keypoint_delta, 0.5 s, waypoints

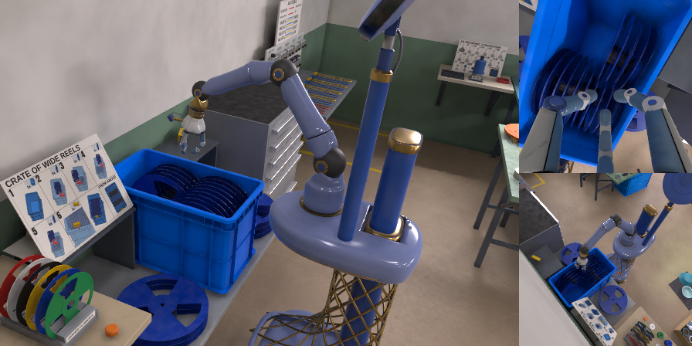R -205 810 1665, -19 98 5, 45 4 89, 29, tips 0 -23 146, 19 11 146, -20 11 147. Base. Camera 1293, 5 47 88, 100 -10 0

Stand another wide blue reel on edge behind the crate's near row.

R651465576466476451492507436t500500500i500500500m500500500 B500500500
